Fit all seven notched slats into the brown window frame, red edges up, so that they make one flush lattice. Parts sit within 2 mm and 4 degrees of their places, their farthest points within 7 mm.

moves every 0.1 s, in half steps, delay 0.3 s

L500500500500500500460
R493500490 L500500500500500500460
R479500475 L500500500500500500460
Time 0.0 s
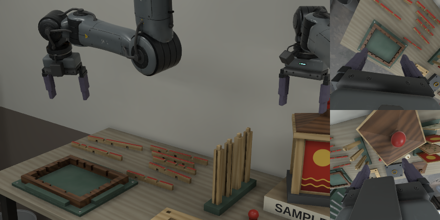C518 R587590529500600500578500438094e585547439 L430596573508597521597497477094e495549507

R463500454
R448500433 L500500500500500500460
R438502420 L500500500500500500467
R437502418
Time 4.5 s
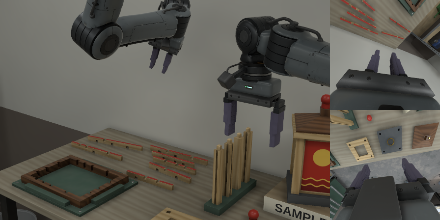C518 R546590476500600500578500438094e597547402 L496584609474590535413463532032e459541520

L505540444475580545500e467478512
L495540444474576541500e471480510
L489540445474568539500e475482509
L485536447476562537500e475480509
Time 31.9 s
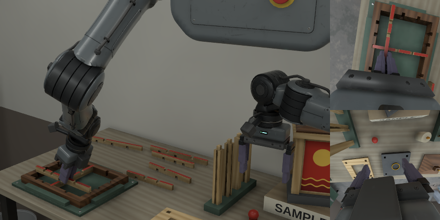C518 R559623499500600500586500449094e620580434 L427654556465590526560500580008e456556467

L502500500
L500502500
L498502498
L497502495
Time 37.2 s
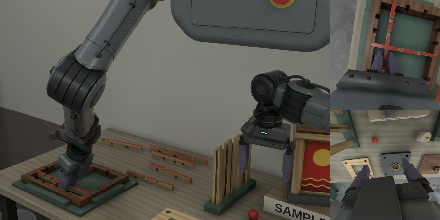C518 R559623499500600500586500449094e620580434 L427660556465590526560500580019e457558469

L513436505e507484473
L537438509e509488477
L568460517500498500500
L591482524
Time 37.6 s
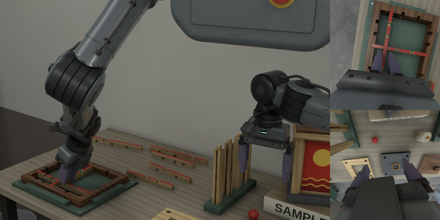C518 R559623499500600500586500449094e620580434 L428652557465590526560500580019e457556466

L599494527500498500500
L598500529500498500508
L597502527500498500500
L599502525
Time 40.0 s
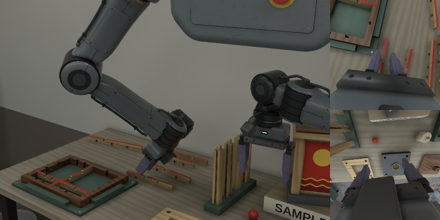C518 R559623500500600500586500449094e620580434 L482656576450579535557500582030e449565525

hold
hold
L500500500500500500470
hold
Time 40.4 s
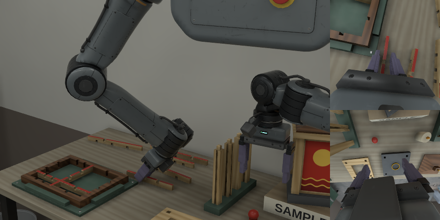C518 R559623499500600500586500449094e620580434 L482661576449579535557500582030e452568522

hold
hold
hold
hold
hold
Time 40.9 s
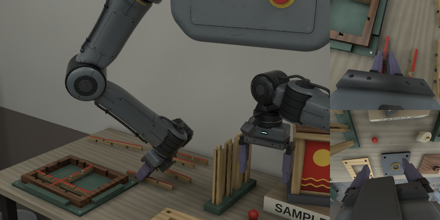C518 R559623499500600500586500449094e620580434 L482661576449579535557500582011e452568522

hold
L500480500
L498458500500498500500
L490442500500488500500
L480438498500476500500
L462454497500468500500
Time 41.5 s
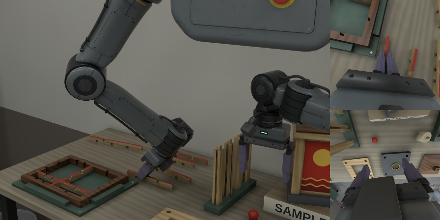C518 R559623499500600500586500449094e620580434 L482659576449579535557500582008e451567524

L445474497500464502500
L438490496500462502500
L437498498500462500500
L437500498500462500500
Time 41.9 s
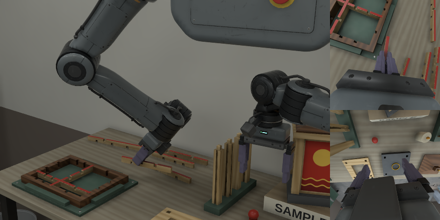C518 R559623500500600500586500449094e620580434 L477647576445579527543499590008e446560532

L438500496500464502500
L437500498500464502500e510512461
L437500498500464500500e513514464
L438500496500464500500
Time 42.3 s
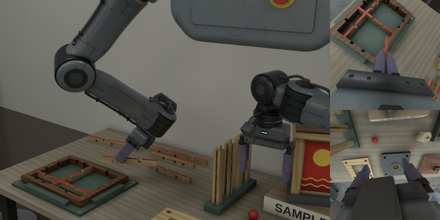C518 R559623499500600500586500449094e620580434 L463646575440579509515500599008e446563522

L441500499502464500500
L439500500502464502500
L439500498500464502500
L442498497500464500500
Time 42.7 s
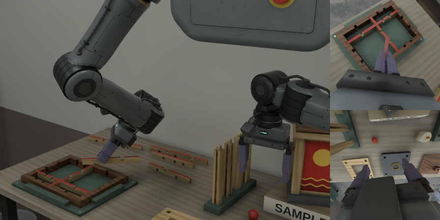C518 R559623499500600500586500449094e620580434 L449646574439579491487501599008e449566515

L442500497500464500500
L441500499500464500500
L441500499500464500500
L443500499500464500500
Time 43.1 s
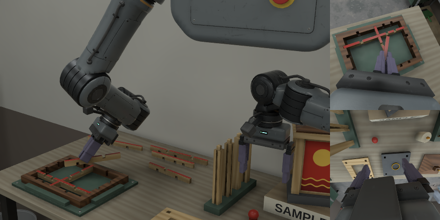C518 R559623499500600500586500449094e620580434 L436646574444579475459500591008e454569515

L443504499500464502500
L447510500500466502500
L455518501502472500500
L469524500502484500500
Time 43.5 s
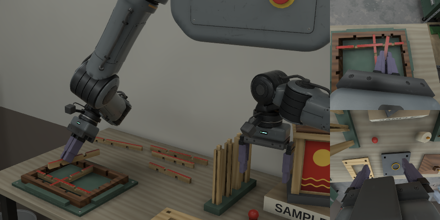C518 R559623499500600500586500449094e620580434 L422646573454579460435501576008e458572520

L482524500500494502500
L492516500500498502500
hold
hold
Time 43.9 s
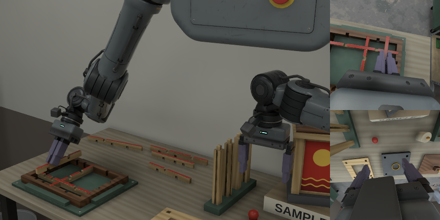C518 R559623499500600500586500449094e620580434 L413650573463579451421501561008e464572531

hold
hold
L500502502
L500506500
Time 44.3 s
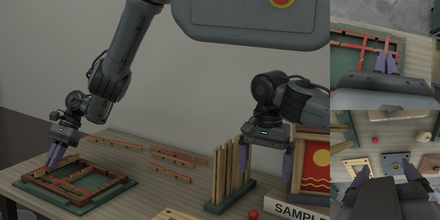C518 R559623499500600500586500449094e620580434 L411652573463579450420500560008e465572533

L500508500
L500506500
L498502502
hold
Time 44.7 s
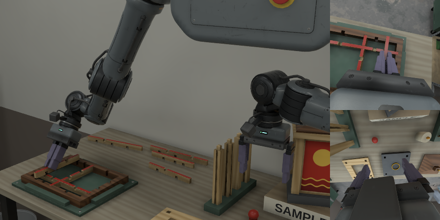C518 R559623499500600500586500449094e620580434 L411653573463579451420500560008e466573533

L495500503e504498509
Le504498509
L498500502
L500500500
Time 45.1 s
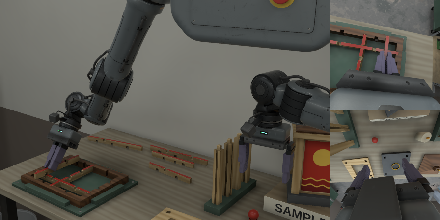C518 R559623499500600500586500449094e620580434 L411654573463579450420500560008e466573534

L502502498
hold
L502504498
L500506500
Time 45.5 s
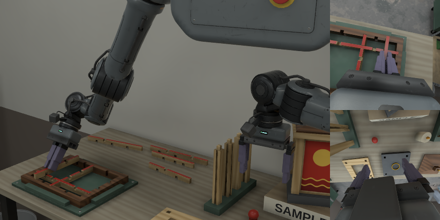C518 R559623499500600500586500449094e620580434 L411654573463579451420500560008e467572535

hold
hold
hold
L500504500
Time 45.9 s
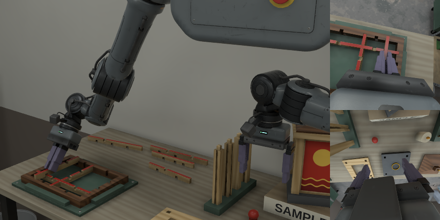C518 R559623499500600500586500449094e620580434 L411655573463578450420500560008e467573535

L500508500
L500510502
hold
L500504500
L498504498
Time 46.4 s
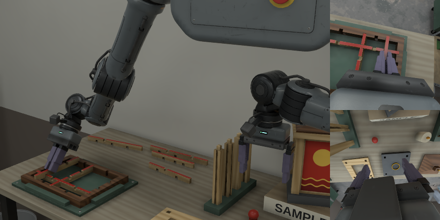C518 R559623499500600500586500449094e620580434 L411655573463578450420500560008e467572535

L500504498
L502504498
R500500500 L502506498
L502510500
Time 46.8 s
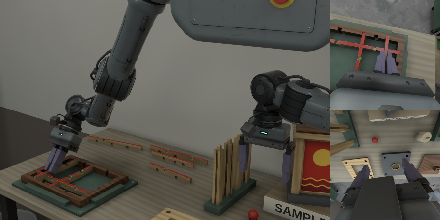C518 R559623499500600500586500449094e620580434 L411656573463578450420500560008e468573536

L500512500
L500512500
hold
hold
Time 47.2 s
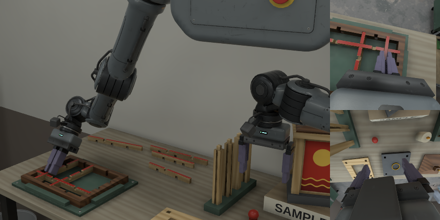C518 R559623499500600500586500449094e620580434 L411657573463578450420500560008e468573537

hold
L500506498500500500511
hold
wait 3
L500500500
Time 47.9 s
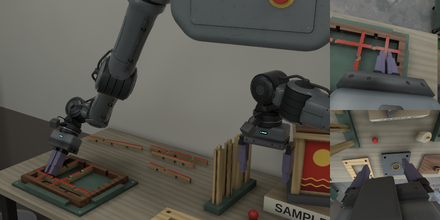C518 R559623499500600500586500449094e620580434 L411658573463579450420501560008e469572537

L500488502
L500472500
L500452502502506500500
L509434508502516502500
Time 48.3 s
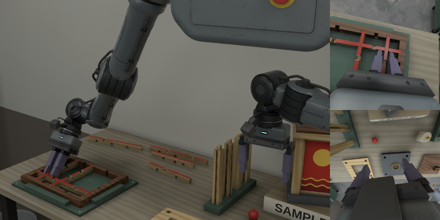C518 R559623499500600500586500449094e620580434 L411659573463579450420500560019e469572538

L529438516500526502500
L558462528500534502500
L575484533500536502500
L581496536500536502500
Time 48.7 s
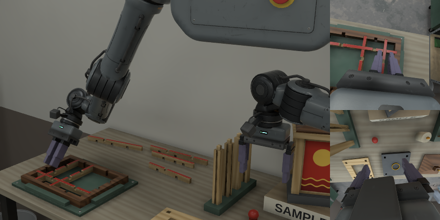C518 R559623499500600500586500449094e620580434 L412648574460579454424499565019e463572529

L580498538500538502508
L580500540500538500500e495494517
L582500539502536500500e500494522
L582500540502536500500
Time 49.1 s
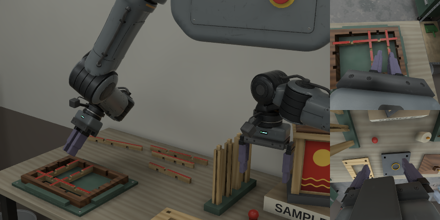C518 R559623499500600500586500449094e620580434 L427643581447578466444498583019e456570524

L580500540502538502500
L582500540502538502500
L582500540502536500500
L584502539502536498500
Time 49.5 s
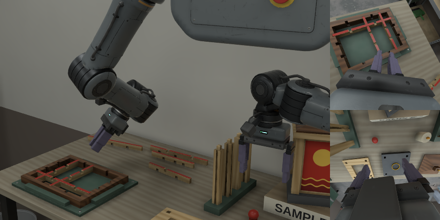C518 R559623499500600500586500449094e620580434 L445643590439577484470497595027e455568528

L584502539502538500500
L584502541502538500500
L584502541502538500500
L586504539502538500500
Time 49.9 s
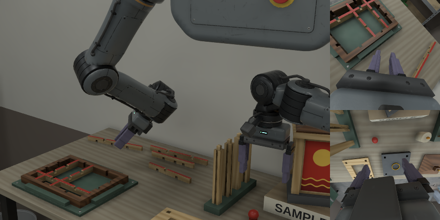C518 R559623499500600500586500449094e620580434 L464643599436577503498495600027e457567534

L586504539504536499500
L586504539504536499500e535510521
L584506537502538498500e537512518
L585506535502536498500e535510511
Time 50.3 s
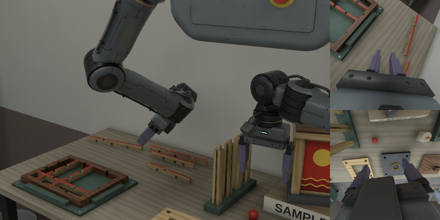C518 R559623499500600500586500449094e620580434 L483644608439576523528494596027e462567541

L572504530502530500500
L552504525502522500500
L532502514500512498500
hold
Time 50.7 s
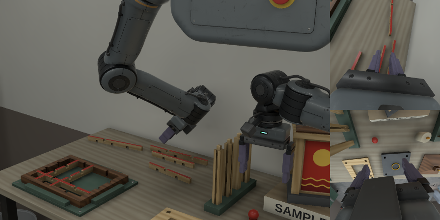C518 R559623499500600500586500449094e620580434 L502645616448575541553491584027e470570545

hold
hold
L500502500
hold
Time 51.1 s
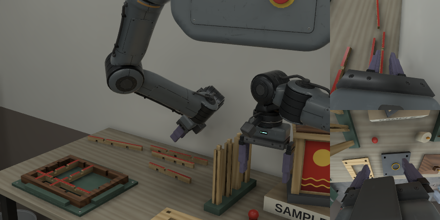C518 R559623499500600500586500449094e620580434 L510645620453575546562491578027e473570547

L500500500
L495504503
L488514510
L480528517
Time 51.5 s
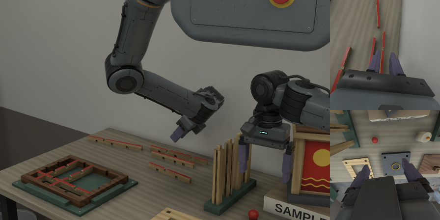C518 R559623499500600500586500449094e620580434 L510646620453575546562491578027e473570546

L475542522
L476548520
L481546513
L488538508
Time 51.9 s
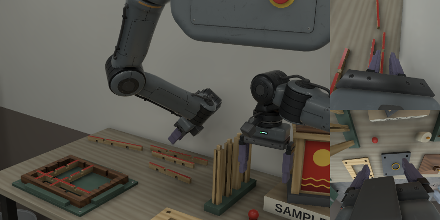C518 R559623499500600500586500449094e620580434 L507649622453575546562491578027e474572544

L495526505
L500516502
L500506500
hold
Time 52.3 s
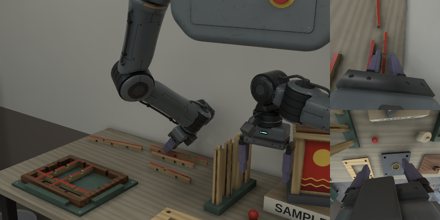C518 R559623499500600500586500449094e620580434 L503659625453575546562491578027e479574542

L498500500500500500473
L500500500
hold
hold
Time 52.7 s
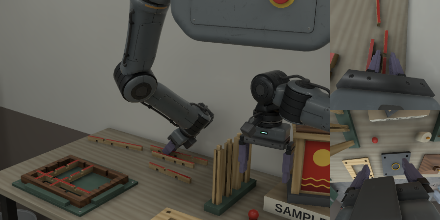C518 R559623499500600500586500449094e620580434 L503661625453575546562491578027e481575542

hold
hold
hold
hold
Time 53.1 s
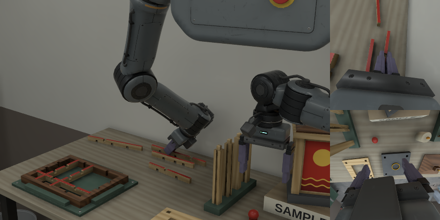C518 R559623499500600500586500449094e620580434 L503661625453575546562491578009e481575542

L500480500
L496456499
L481438492500500502500
L465430481
L440452464498500502500e427480476
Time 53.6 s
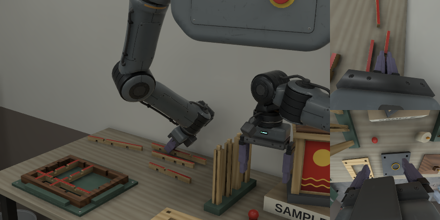C518 R559623499500600500586500449094e620580434 L503658625453575546562491578008e479574542

L418482451
L409498445497498504500
L406500447497498504500
L408500449498498502500
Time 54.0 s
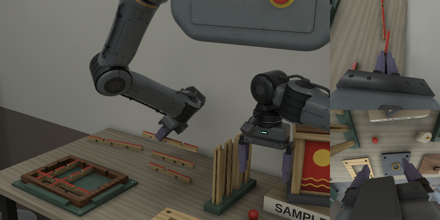C518 R559623500500600500586500449094e620580434 L493646619453576545562492578008e465570540

L409502445498500502500
L407500445497500504500
L407500445497498504500e459474429
L408500447
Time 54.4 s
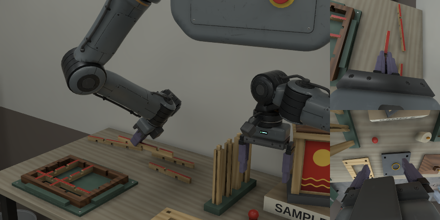C518 R559623499500600500586500449094e620580434 L472646607451576543561495579008e450565527

L409502445498498502500
L409500445
L410502448497500504500
L418512451
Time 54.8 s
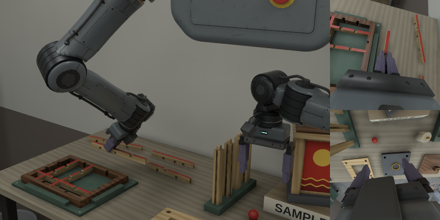C518 R559623499500600500586500449094e620580434 L452646595450576542561497579008e440559511

L432520460498500502500e496486460
L456526473
L478526486
L491516496
